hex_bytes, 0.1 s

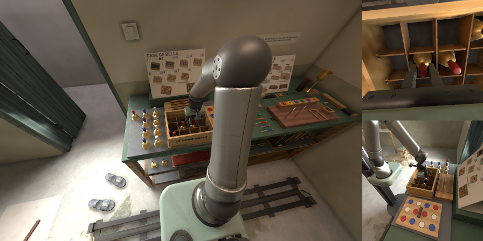R 78 598 475, 0 100 0, -98 0 -18, 26. Camera 702, 0 77 63, 100 0 0

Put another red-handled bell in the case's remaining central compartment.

8008007CD800800800B84
